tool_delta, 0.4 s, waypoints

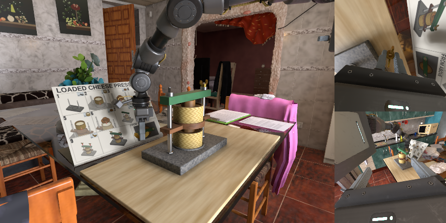R 732 -109 891, -87 10 -48, -49 -10 86, 110. L -102 264 719, 0 100 0, -22 0 97, 21. Base. Camera 337, 0 23 97, 100 1 0

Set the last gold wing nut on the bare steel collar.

R500500500 L484481399501500444480
